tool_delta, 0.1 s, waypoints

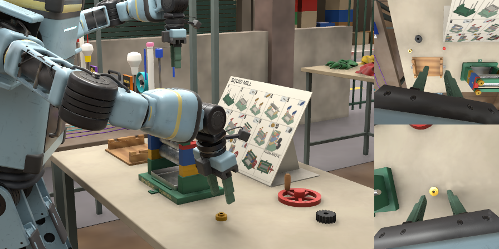R 77 471 1264, 19 96 20, 56 6 -83, 50. L -43 225 1882, 0 100 0, 28 0 -96, 38. Base. Camera 544, 0 23 97, 100 2 0

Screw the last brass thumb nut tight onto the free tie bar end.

R501498502506514488500 L499500501500500501500 B500500500
